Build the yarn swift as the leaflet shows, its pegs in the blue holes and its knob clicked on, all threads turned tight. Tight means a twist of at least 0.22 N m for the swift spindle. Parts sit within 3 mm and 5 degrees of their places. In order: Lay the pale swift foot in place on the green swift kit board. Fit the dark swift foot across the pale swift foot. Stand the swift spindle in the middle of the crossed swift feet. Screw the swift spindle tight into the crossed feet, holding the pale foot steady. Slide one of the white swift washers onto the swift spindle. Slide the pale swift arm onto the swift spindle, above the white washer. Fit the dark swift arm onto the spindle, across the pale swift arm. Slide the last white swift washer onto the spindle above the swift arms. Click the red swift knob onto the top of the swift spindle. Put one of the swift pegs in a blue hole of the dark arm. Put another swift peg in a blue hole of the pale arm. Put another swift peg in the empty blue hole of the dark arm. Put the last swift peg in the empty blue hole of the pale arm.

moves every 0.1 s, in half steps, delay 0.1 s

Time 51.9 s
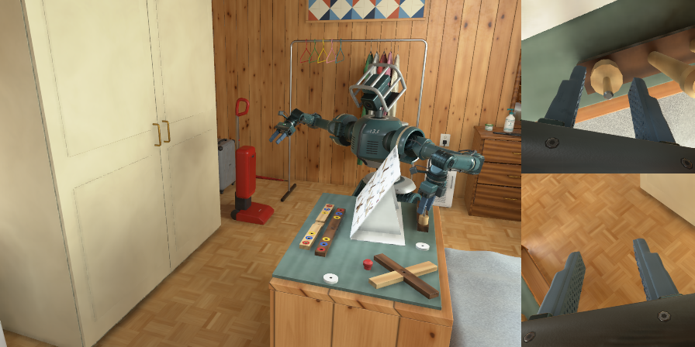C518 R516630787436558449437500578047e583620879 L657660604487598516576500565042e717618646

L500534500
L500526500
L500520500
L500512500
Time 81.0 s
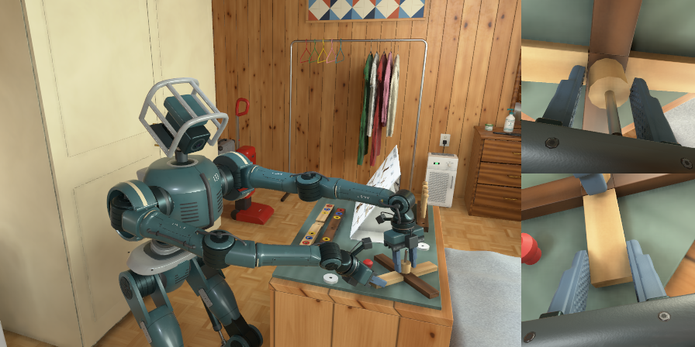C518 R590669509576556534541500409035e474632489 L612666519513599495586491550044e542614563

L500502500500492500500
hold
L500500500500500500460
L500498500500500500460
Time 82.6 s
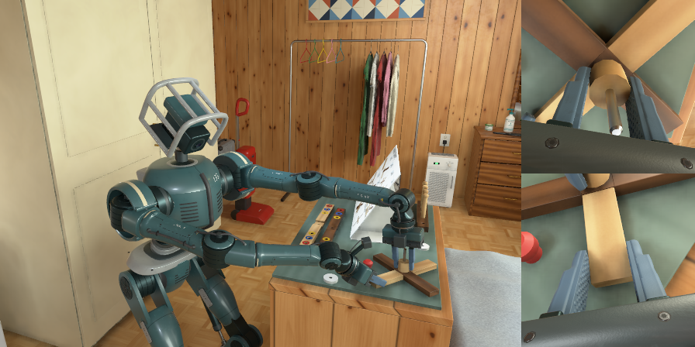C518 R590669509576556534541499409035e474631489 L611666520511599496572489431034e543614564

L508502497513606490500e503498508
L505500498512606492500
L505500498511606494500
L505500498513606495500
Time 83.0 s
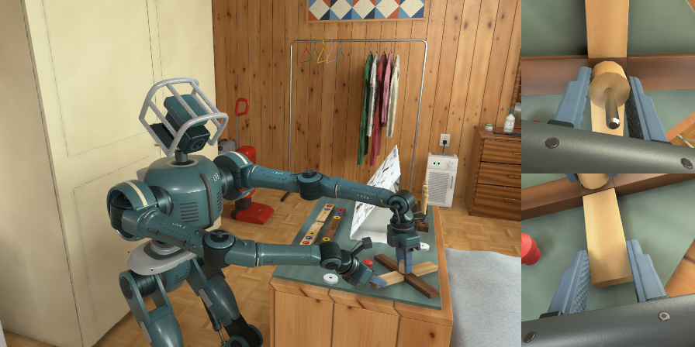C518 R590669509576556533540500409035e474631489 L611666520513599496499496400032e544614566

L503498499514606493500
L502498501516606494500
L503500503517606492500
L502504501517606490500
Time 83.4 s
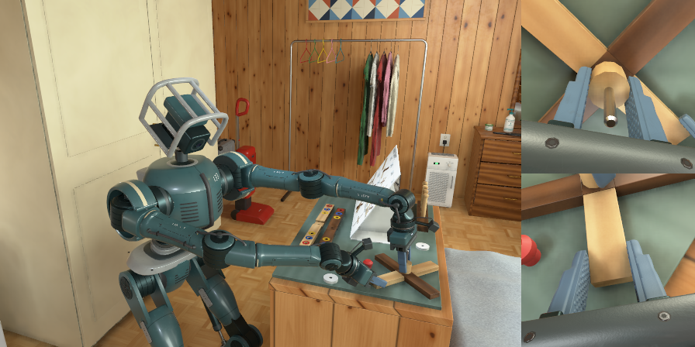C518 R590669509576556534540501408035e474632489 L612666519512599494428504431032e544613567

L504506502517606490500
L503506499520606489500
L503506497518606488500
L503506497516606489500
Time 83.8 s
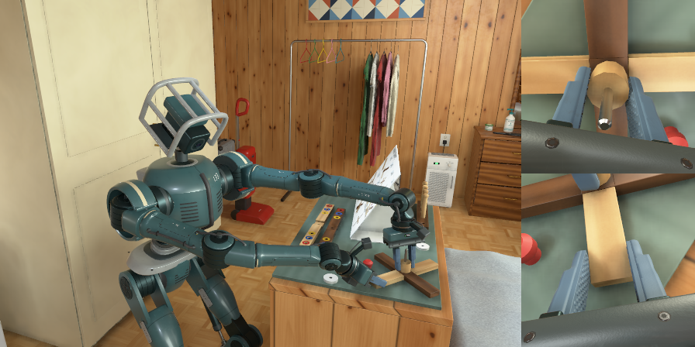C518 R590669509576556534541499409035e474632489 L612666520511599495402512515034e544613567

L504506495516606489500
L505506493516606489500
L503506493513608490500
L503504493512606492500
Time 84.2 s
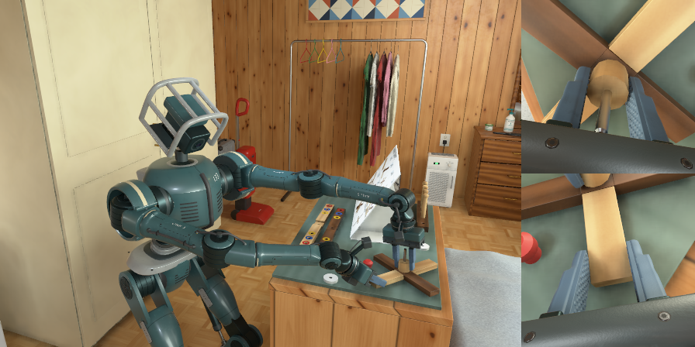C518 R590669509576556533541499409035e474631489 L612666520513599496444510582034e545613567

L502502494513606495500
L500500496513606495500
L500500496513606495500
L501500498508578497500e493502491
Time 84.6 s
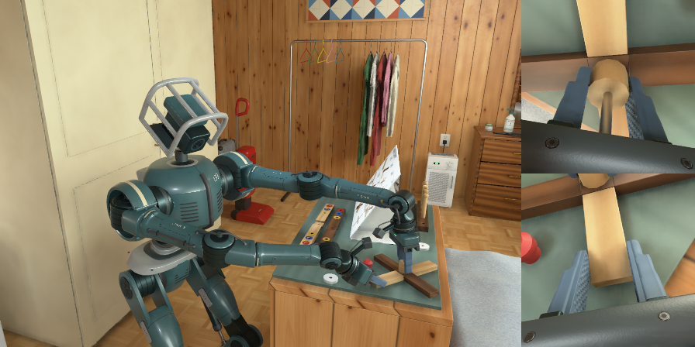C518 R590669509575556534541500409035e474631489 L612666519513599496520502598033e544614566

L500500500505536498500
L500500500
hold
L500500500500500500512
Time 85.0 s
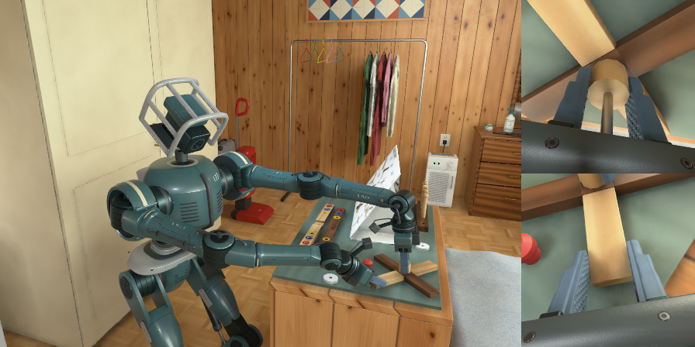C518 R590669509576556534541501409035e474631489 L612666519513599495535500593032e544614565

hold
hold
L500500500503500499500
hold
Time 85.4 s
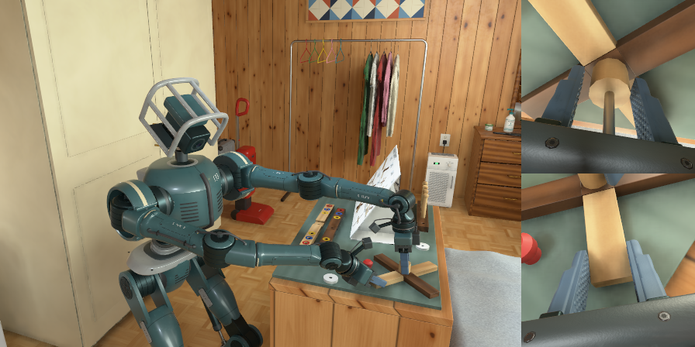C518 R590669509575556534541500409035e474631489 L612667519513599495536500593044e543614565

L500500500497472501500e503500503
L500500500489428504500e505500509
L500498500485402504500e504496511
L500498500485394504500e503496508
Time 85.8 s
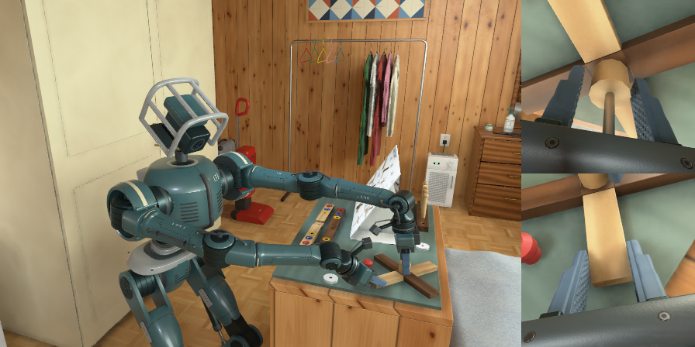C518 R590669509575556534541500409035e474631489 L612667519513599495491506599044e544614566

L500500500485394504500e503498503
L500500500484394506500
L500500500484396506500e502500501
L498502499487396505500e504500506
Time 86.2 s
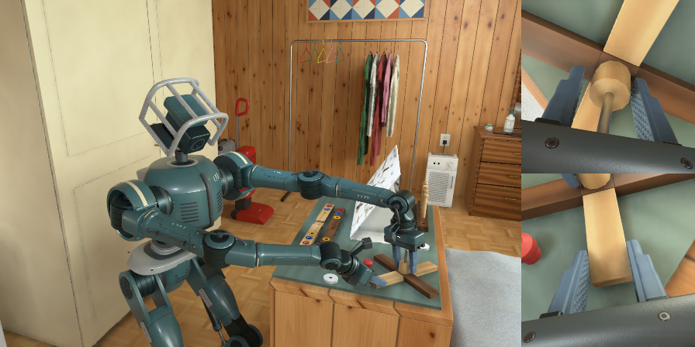C518 R590669509575556534541500409035e474631489 L612666519513599495429513569044e544614566

L499500502487394505500
L500500500485394504500e501500498
L500500500485392504500e502500501
L500498500485392504500e501498503
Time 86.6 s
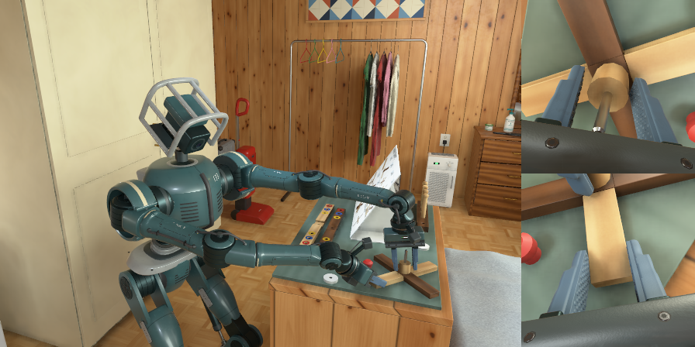C518 R590669509575556534541500409035e474631489 L612667519514599496401513496044e544614566

L500498500485394504500
L500500500485394504500e499500497
L500502500484394506500e495504491
L500500500484396506500e497502497
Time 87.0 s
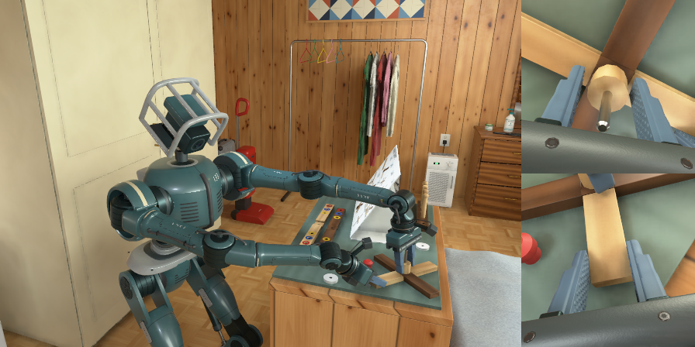C518 R590669509575556534541500409035e474631489 L612667519513599495443504418044e544614566

L500500500487394505500e500500500
L499500502487394505500e499500497
L498500499487396505500e498502495
L500500500485394504500e497502497
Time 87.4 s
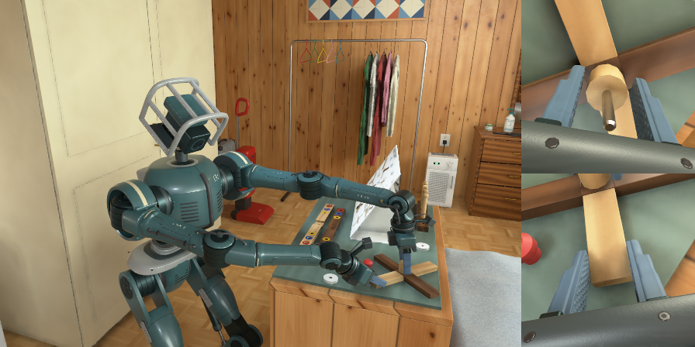C518 R590669509575556534541500409035e474631489 L612667519513599496509495401044e543614565

L500498500485394504500e498500495
L500498500485394504500e498500495
L500500500485394504500e495502491
L500502500484394506500e494504489
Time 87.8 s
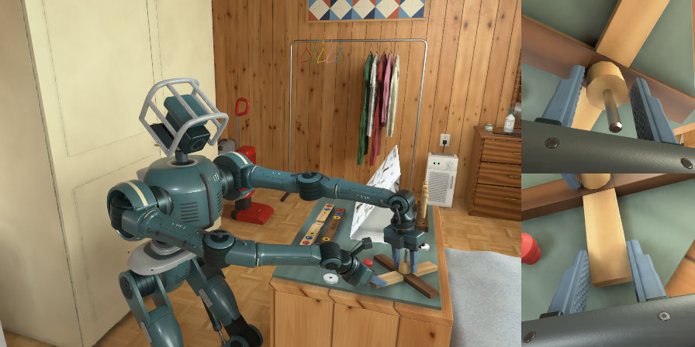C518 R590669509575556534541500409035e474631489 L612666519513599496578487439044e542614564

L498500499484394506500e496502494
L499500502487396505500e500500500
L499498502487396505500e503498503
L500498500487396505500e504498506
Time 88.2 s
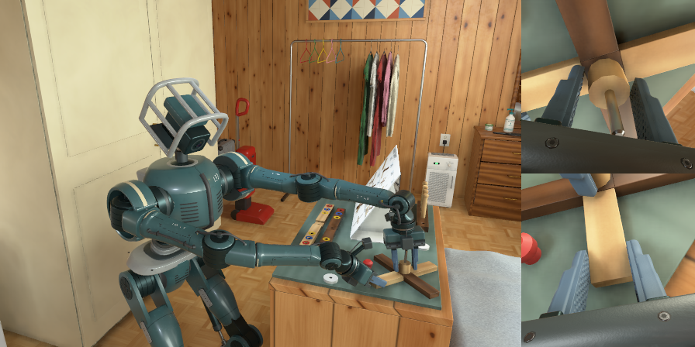C518 R590669509575556534541500409035e474631489 L612667519513599496598488515044e542615563

L500500500489422504500e510496513
L500500500495462502500
hold
hold
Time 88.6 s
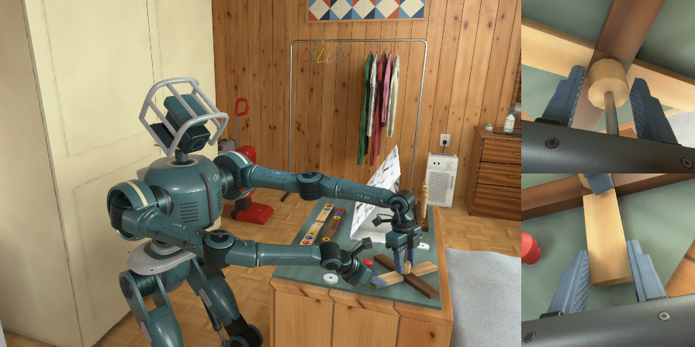C518 R590669509576556534541500409035e474631489 L612666519513599496581492558044e543614564

L500500500
hold
hold
L500500500500500500460
L500500500500500500460
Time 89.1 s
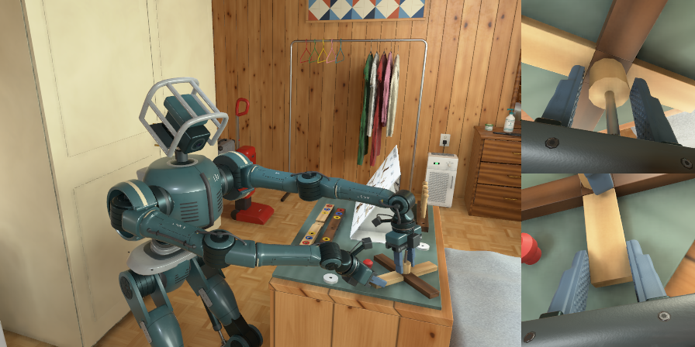C518 R590669509576556534541500409035e474631489 L612666519513599496582492557043e543614564

L500500500500500500460e505500509
L500500500500500500465e505500509
hold
hold
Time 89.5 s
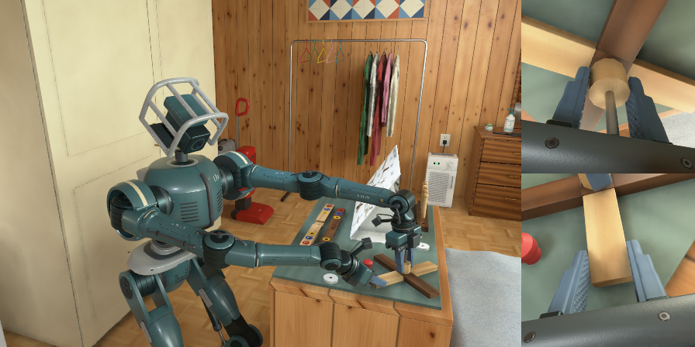C518 R590669509576556534541500409035e474632489 L612666519512599495582493557034e543614565

L502500501503524497500e493500495
L502500501511568496500e493502491
L502502501515598491500e495502491
L503502499517604490500e498502495
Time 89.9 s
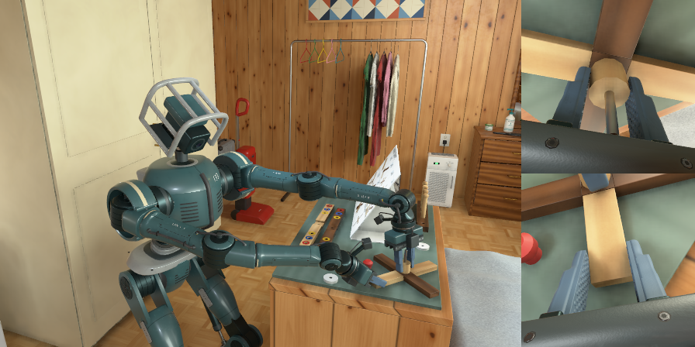C518 R590669509576555534541500409035e473632489 L612666520511599494596491527034e543614564

L505504498516606489500e497502497
L506504496516608489500e497502497
L506504496516608489500e499502497
L506502496514606488500e499500502
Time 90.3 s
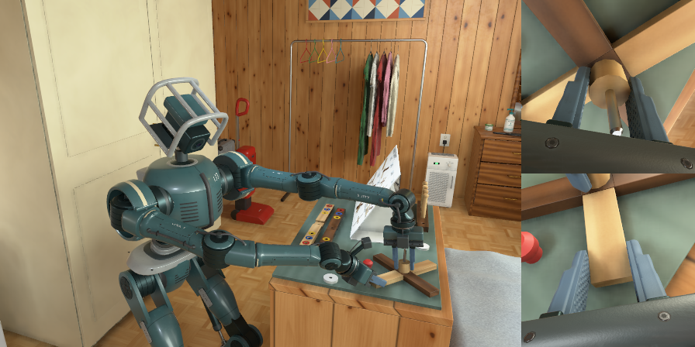C518 R590669510576556534542499409035e474631489 L611666520511599496585488449034e543614564

L507502494513606490500e502500505
L506500496512606492500e503500503
L505500498511608494500
L505500498511608494500
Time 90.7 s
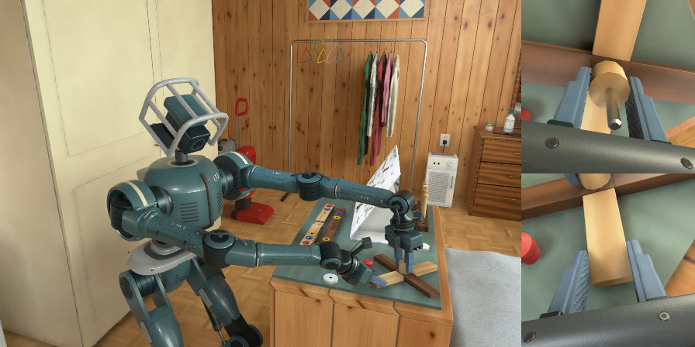C518 R590669509576556533541499409035e474631489 L611667520513599497521494402033e543614565

L504500500511606494500
L504500500514606493500
L503500499517606492500
L502500501517606492500
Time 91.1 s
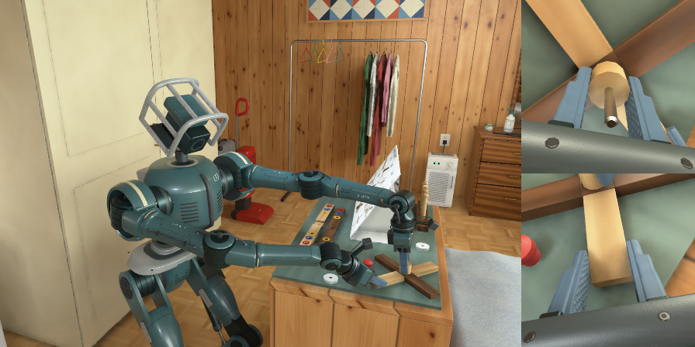C518 R590669509576556534540501408035e474632489 L612666519512599494443502418032e544614566

L501502503517606490500
L504504502519606491500
L504506502520608489500
L503506497518608488500
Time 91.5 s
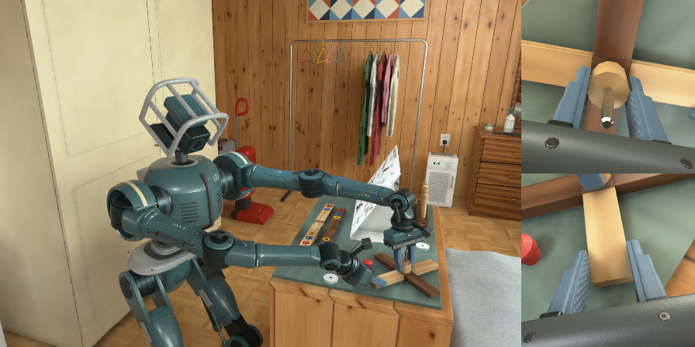C518 R590669509576555534541500409035e473632489 L611666520511599494401511495034e544614566

L505508498516606489500
L504508495516606489500
L505508493516608489500
L503506493513608490500
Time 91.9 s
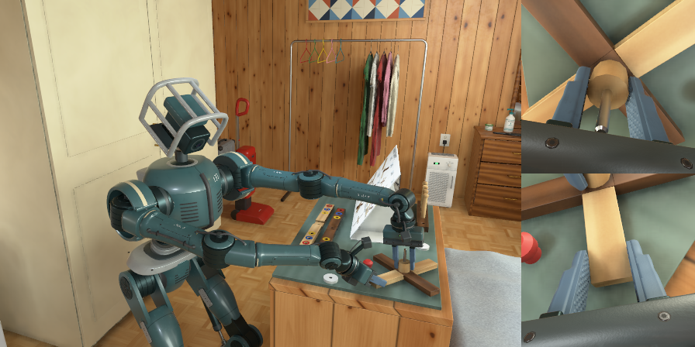C518 R590669509576556533541498409035e474631489 L612666520512599496422512561034e544614566

L503504493512606492500
L502502494511608494500
L501500494513608495500
L500500496513606495500
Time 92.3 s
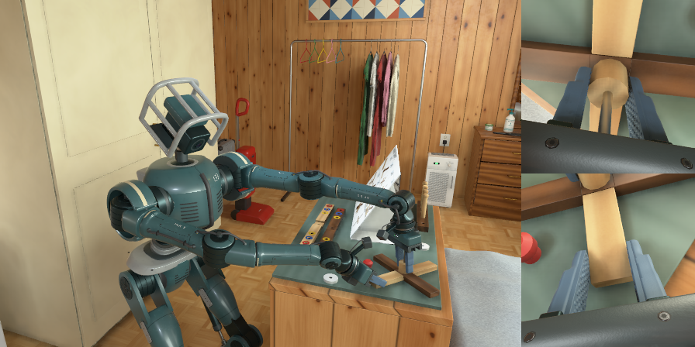C518 R590669509575557533541499409035e474631489 L612667520513599496492505599033e544614566

L499500497511582496500
L500500500505540498500
hold
hold
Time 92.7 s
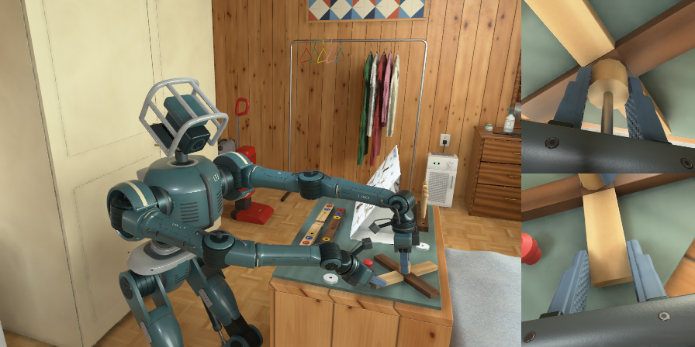C518 R590669509576556534541501409035e474632489 L612667519513599494538500592032e544614566

L500500500503500499512
hold
hold
hold
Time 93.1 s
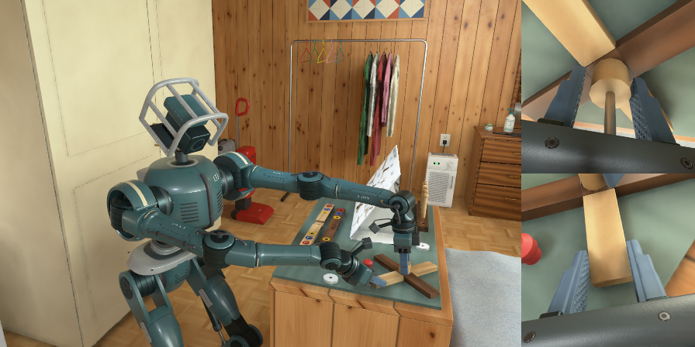C518 R590669509576556534541500409035e474631489 L612667519513599495539500592044e543614565

L499500502500492500500
L500500500495454502500e501500503
L502500501488414503500e503500503
L500500500485398504500e504498506
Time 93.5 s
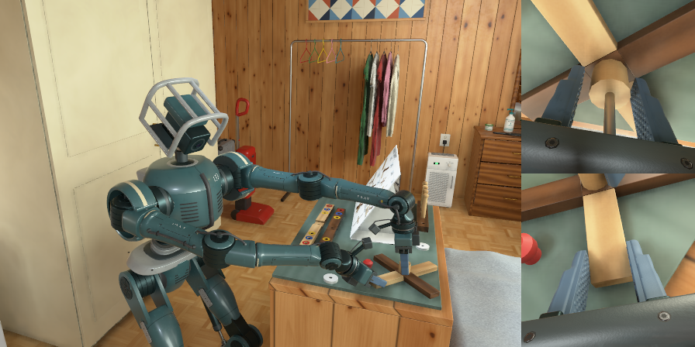C518 R590669509576556534541500409035e474631489 L612667519513599496515502599044e544614566

L500498500484394506500e504498506
L500498500484392506500e502498505
L500500500485394504500e502498505
L500500500487394505500
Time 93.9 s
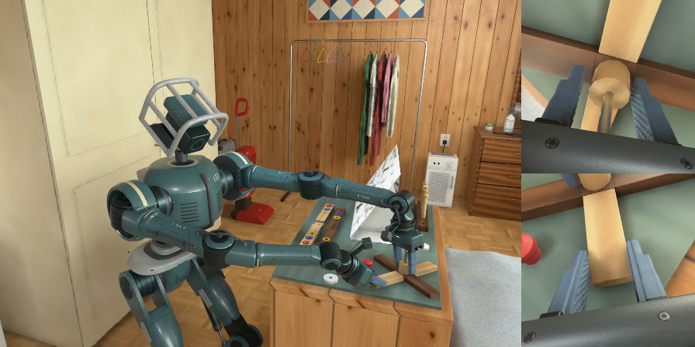C518 R590669509576556534541500409035e474631489 L612667519513599495432513572044e544614567

L500500500485394504500e500500496
L498502499485394504500e505498509
L501500503485394504500
L498500499484394506500
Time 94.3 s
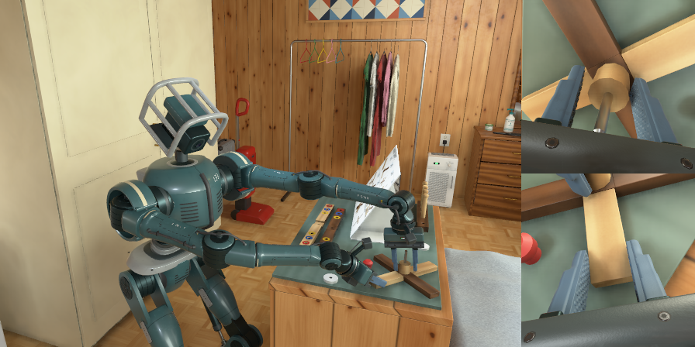C518 R590669509576556534541500409035e474631489 L612667519514599496401514500044e544614567

L500500500484394506500e499502497
L500500500485394504500e499500497
L500500500487394505500e498500499
L498500499485394504500e498500495
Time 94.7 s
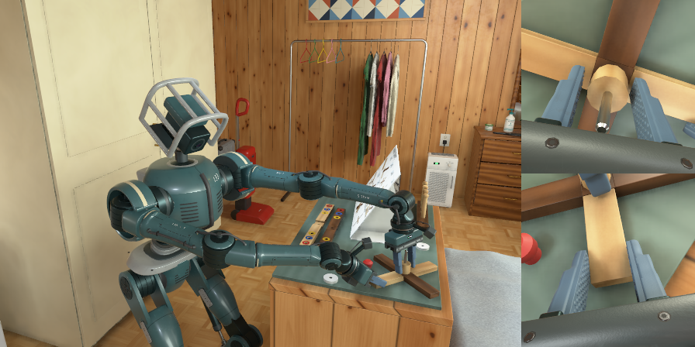C518 R590669509576556534541500409035e474631489 L612667519513599496425507434044e544614566

L500500500485392504500e499500497
L500500500485392504500e500500496
L500500500485394504500e499500497
L500500500485396504500e497500497
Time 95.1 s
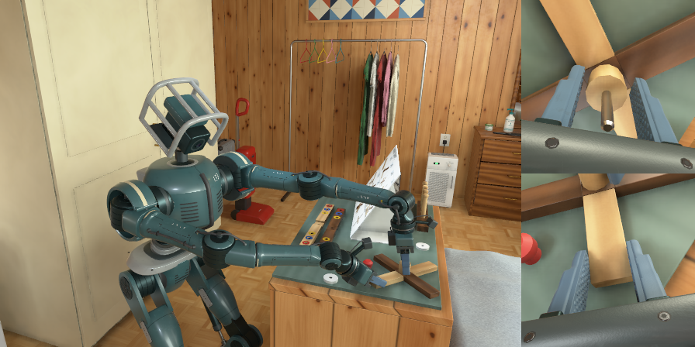C518 R590669509576556534541500409035e474631489 L612667519514599496506495400044e543614565

L499500502484394506500e496500498
L499500502484392506500e498502495
L500500500487394505500e498502495
L498500499487394505500e497502492
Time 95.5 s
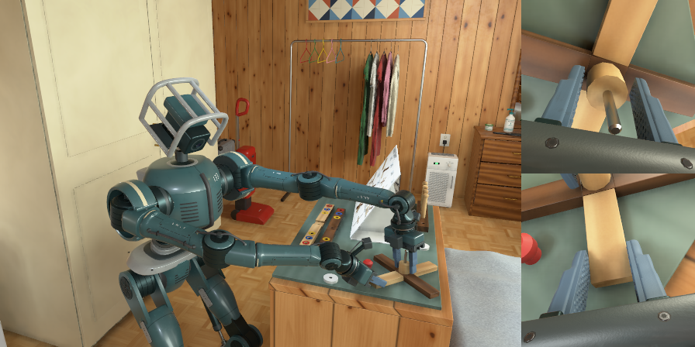C518 R590669509576556534541500409035e474631489 L612667519513599496569488429044e543614564

L498500499487394505500e496502494
L500500500485398504500e500500500
L500498500485398504500e504498502
L500498500485396504500e504498502
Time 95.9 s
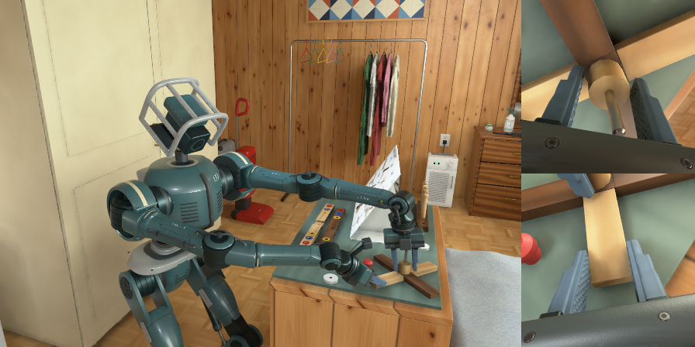C518 R590669509576556534541500409035e474631489 L612667519513599496599487511044e543614564

L500500500487400505500e503498508
L499500502489436504500
L500500500495476502500
L500500500
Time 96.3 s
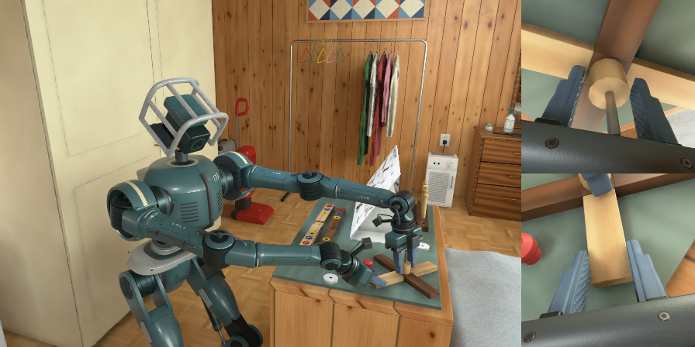C518 R590669509576556534541500409035e474631489 L612667519513599495582492556044e544614566

hold
hold
L500500500500500500460
L500500500500500500460
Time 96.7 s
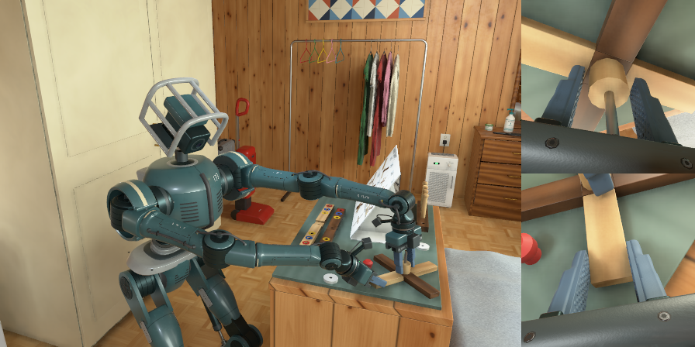C518 R590669509576556534541500409035e474631489 L612667519513599495582492557044e544614566

L500500500502500501460
L500500500502500501464
L500500500501506498500e501500498
L500500500506542496500e500498504
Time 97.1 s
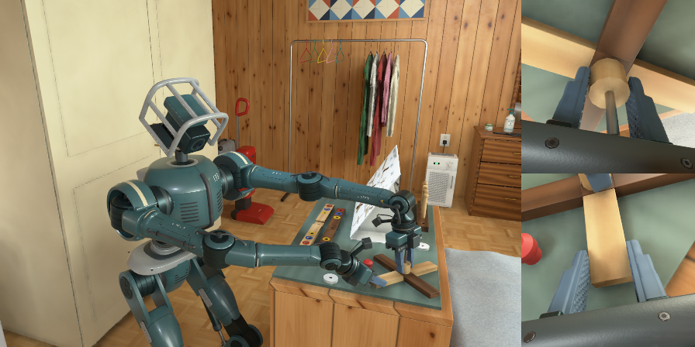C518 R590669509576556534541500409035e474632489 L612667519512599495583493556034e543614564

L502500501511582494500e496500498
L502502501517602492500e495502496
L503504499517606490500e496504494
L505504498516608489500e498504495
